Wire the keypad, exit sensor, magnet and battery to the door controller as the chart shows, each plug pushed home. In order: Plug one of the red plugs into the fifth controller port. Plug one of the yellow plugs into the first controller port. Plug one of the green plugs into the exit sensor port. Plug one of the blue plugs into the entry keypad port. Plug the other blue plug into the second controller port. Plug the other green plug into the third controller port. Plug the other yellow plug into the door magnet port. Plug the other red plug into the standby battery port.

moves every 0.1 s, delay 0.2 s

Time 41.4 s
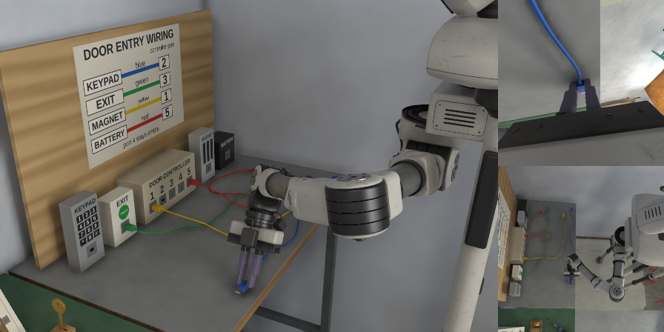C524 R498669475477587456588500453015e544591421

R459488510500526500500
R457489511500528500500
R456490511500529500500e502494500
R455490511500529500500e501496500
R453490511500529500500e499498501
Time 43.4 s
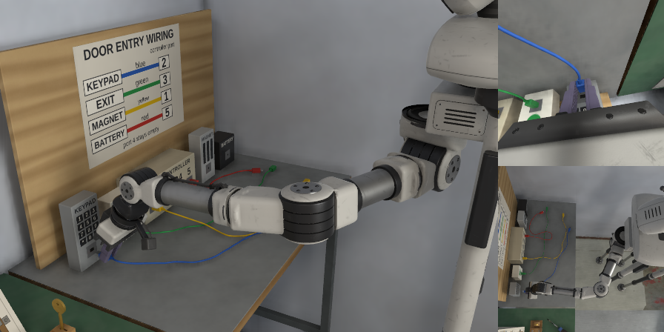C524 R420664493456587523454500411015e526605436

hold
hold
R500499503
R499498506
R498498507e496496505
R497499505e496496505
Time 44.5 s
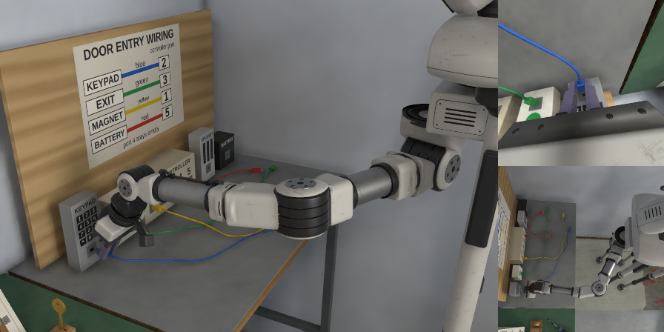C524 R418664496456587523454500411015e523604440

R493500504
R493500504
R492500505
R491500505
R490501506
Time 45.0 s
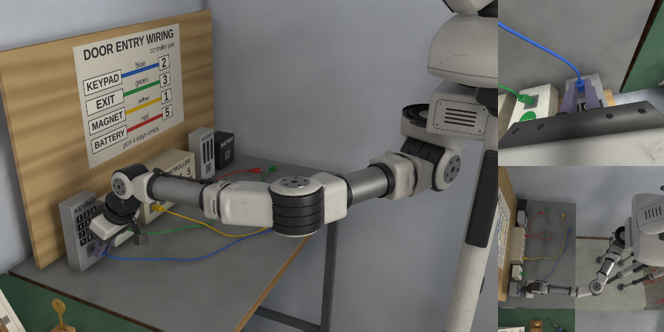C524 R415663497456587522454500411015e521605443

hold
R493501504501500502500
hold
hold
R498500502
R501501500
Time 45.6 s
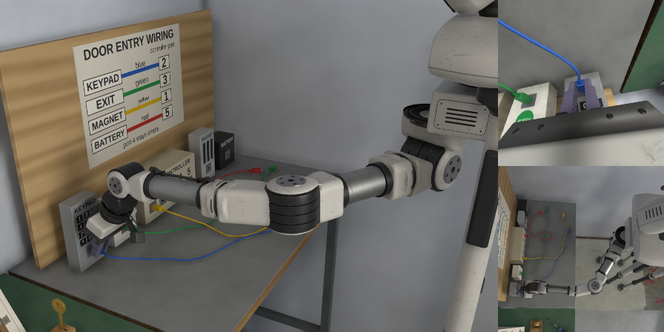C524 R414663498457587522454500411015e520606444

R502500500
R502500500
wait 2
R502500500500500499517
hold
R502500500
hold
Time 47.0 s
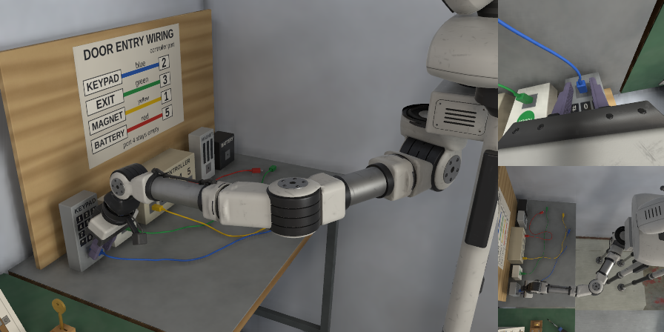C524 R415663498456587523454500411032e521606443

R532479510500510500500
R549487521500517500503e519493475
R559493528500521500500e523495473
R563494530500523500500e521496477
R564495531500524499500e519501480
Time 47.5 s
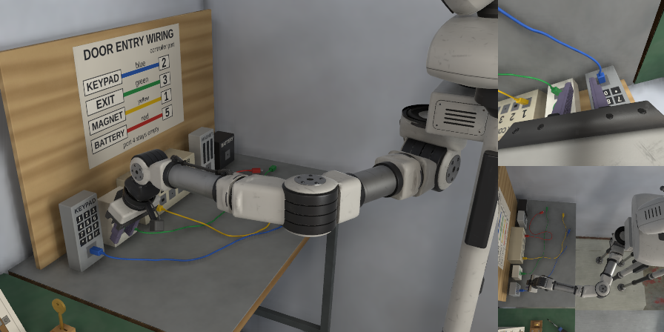C524 R433655505461586532436499423035e529600433

R564494531500524499500e516500484
R565496531501523499500e513501488
R565497531501523499500
R565497531500524499500
R565499530500524499500e504504496
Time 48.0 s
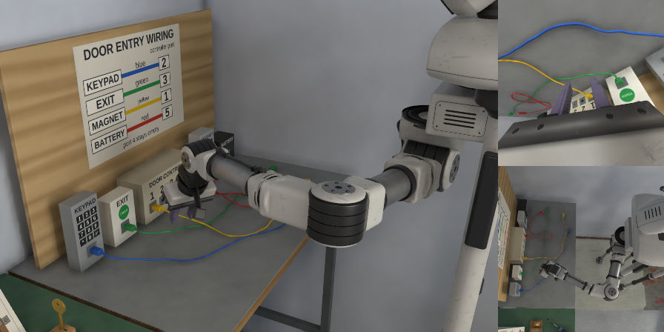C524 R467653522477586545411499455035e538600425

R565500531500524499500e501503498
R565502531500524499500e496504503
R564503531500524499500e492507506
R564503531500524499500e488504510
R564504531501523499500e485504514
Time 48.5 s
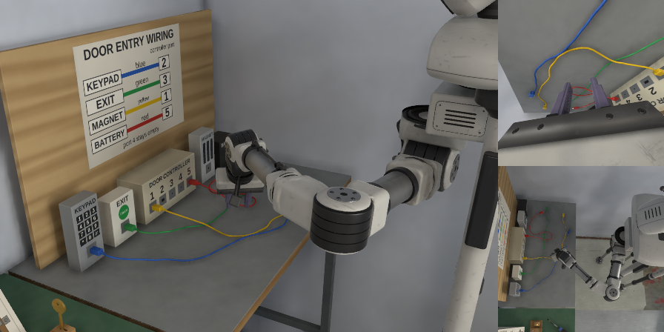C524 R504653540500587550400500501035e537602425

R563505530500523500500
R557511529500523500500
R549518526500521499500e475512527
R534519520501516499500e481510523
R521515513500511500500
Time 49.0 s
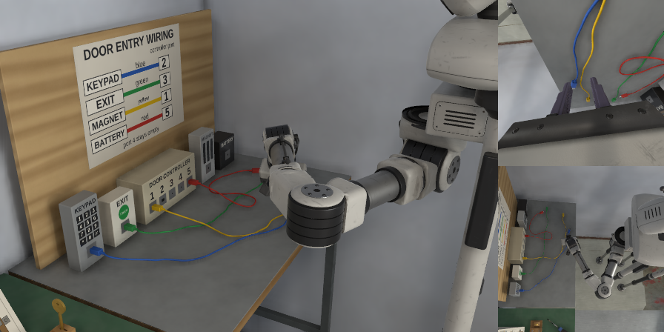C524 R532658554518587546407500537035e526606436

R510509506500506500500
R504504503
hold
R500500500
hold
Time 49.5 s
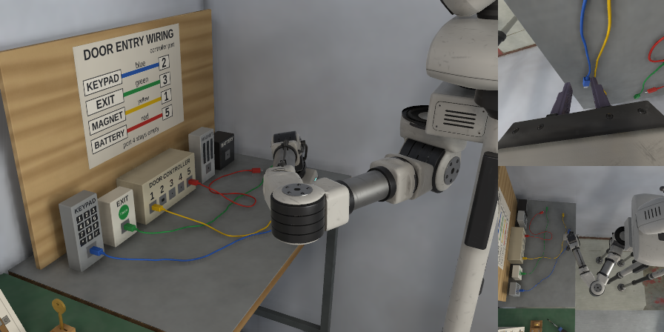C524 R538663557523587544411500546035e523608440

hold
R502503508500505500500
R505507517500511500500
R508511525500515500500
R508512527500515500500
R508514522500512500500
R506515515500508500500
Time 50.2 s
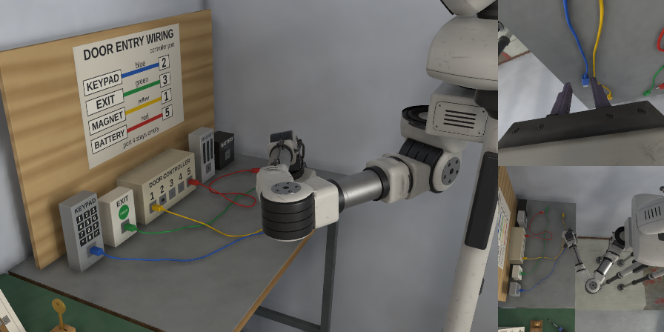C524 R541667566531587539422500562035e516612453

R503515508e496506511
R501512503500501500500
R500507500
R500506500500500500465
hold
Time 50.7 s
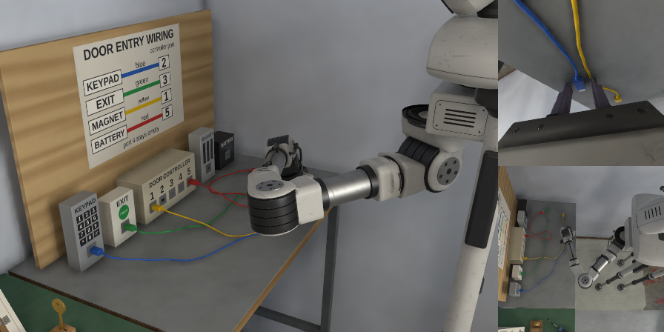C524 R542672571534586537427499568035e513615459

hold
hold
hold
hold
hold
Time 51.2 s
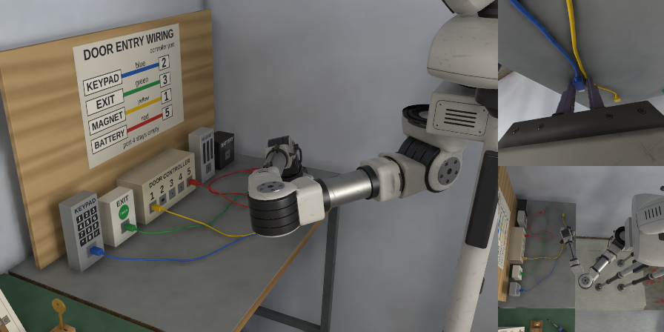C524 R542672571533586538427498568015e513615458

hold
R500494497498498499500
R495483497498495499500
R481479497499487499500
R467481495500479500500e507482483
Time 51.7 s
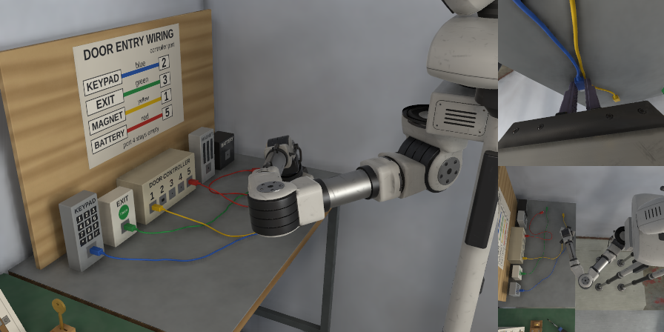C524 R541670570533587538425499566015e513614458

R459484494500473500500
R456484494500471500500
R455484494500471501500
R455486494500471501500
R454488494500471500500e505482492
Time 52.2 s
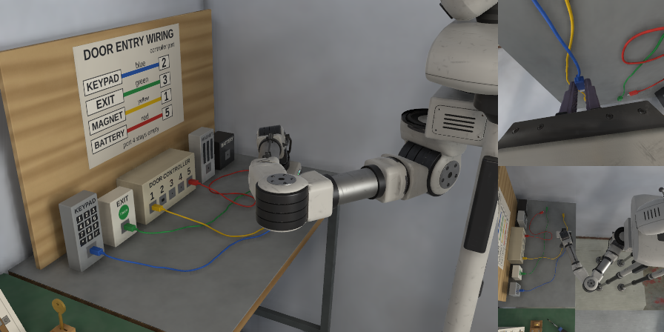C524 R523661568515587548405500530015e518605448

R453489494500471500500
R452491493500471501500
R451493492499471501500
R450494492499471501500e498486506
R449496493500471500500e496488510
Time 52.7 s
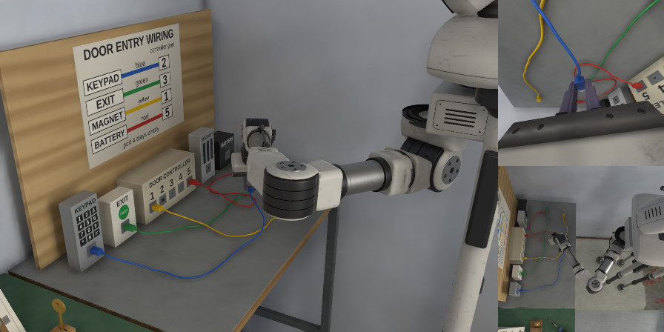C524 R495654564486587547404500472015e519598446

R447499493500471500500e494491513
R446501492500471501500e493494515
R447502491499472501500e492496517
R450503492499473501500e491497520
R457510493500477500500e491502519
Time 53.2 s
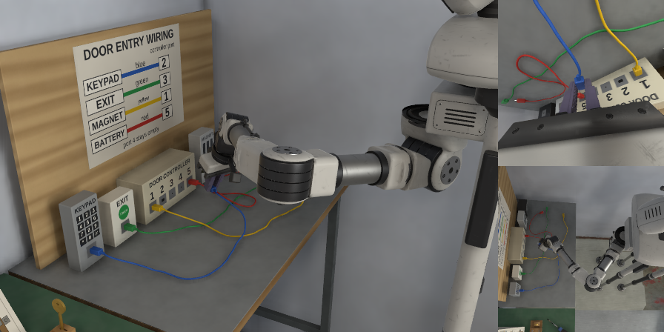C524 R470654560466587536427500431015e516593453

R467518493500483500500
R479521494500489500500
R489520496500494501500
R496513498
hold
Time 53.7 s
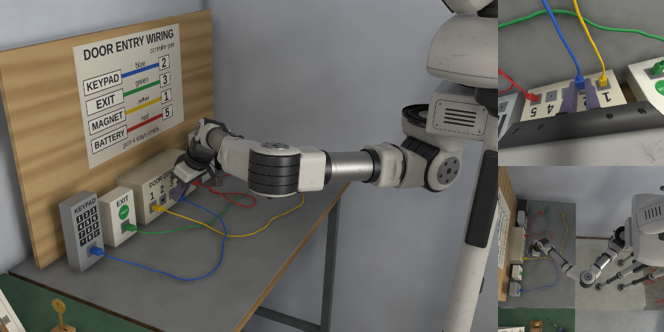C524 R452662556457587523454500411015e513597460

R500501500
hold
hold
hold
R499499503
R498499506499500499500
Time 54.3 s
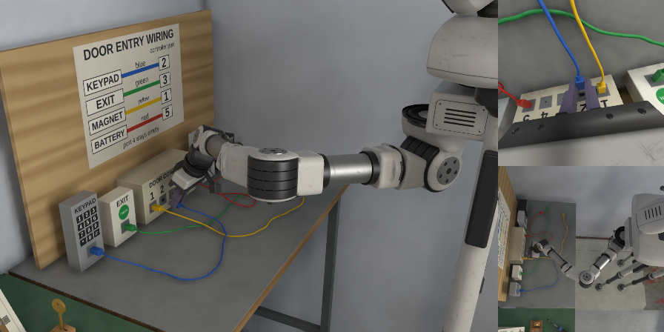C524 R451663556456587523454500411015e513598460

R498500507
R498500506
R496500504
R494500503
R494500503
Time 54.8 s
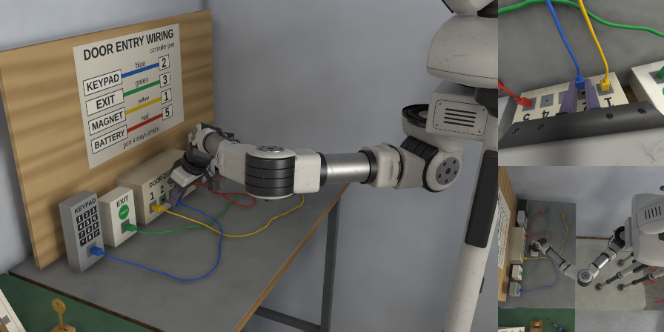C524 R450663559457588522454500411015e511599463

R494500504
R494500504e499497505
R493500503
R493500503
R492499504
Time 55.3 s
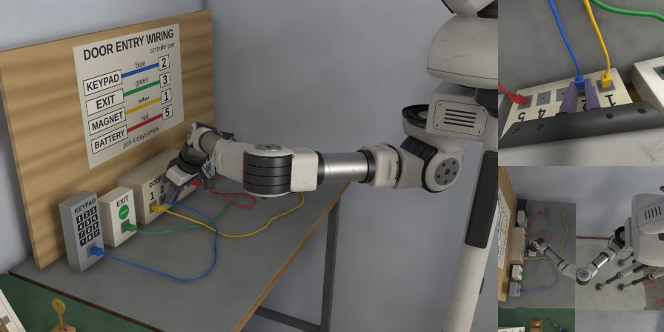C524 R447663560457588522454499411015e510598466

R491499505
R491499505501500501500
R492499504
R495499503
hold
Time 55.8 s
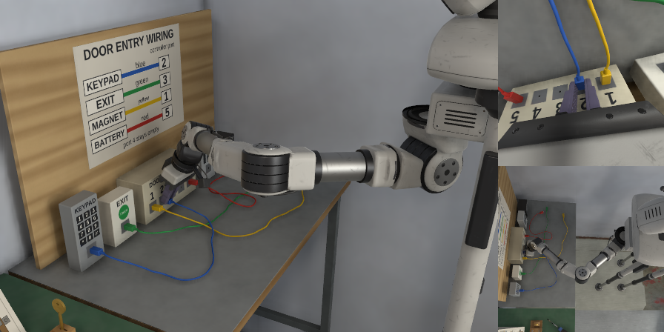C524 R444663562458588521454500411015e510599469

hold
R498499501
R501499500
R502499499
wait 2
R501499500500500500517
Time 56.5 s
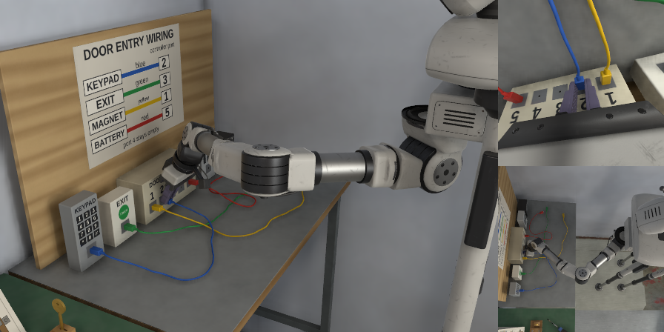C524 R444663561457587522454500411015e510600468

hold
hold
hold
R501499499
hold
hold
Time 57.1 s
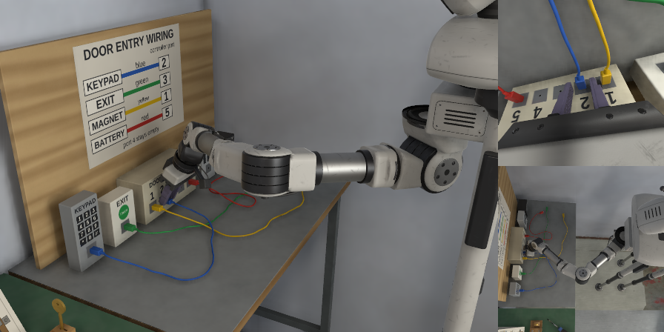C524 R445663561457587522454500411032e510599467

hold
R505489501500502500500
R513478504500505500500e502486497
R526478517500514500500e502488497
R538486533500523500503e500495502
R545493542500529500500e498500507
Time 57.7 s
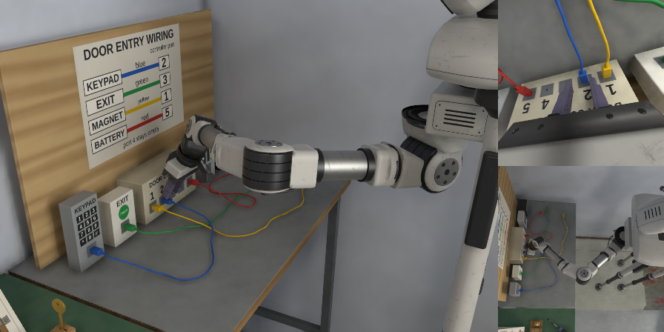C524 R451656564459587526446500416032e511596466

R547494544500531500500e497503510
R548494544500531499500e495507516
R549495544500531499500e494508521
R548497544501532500500e494509524
R548500544501532500500e494512528
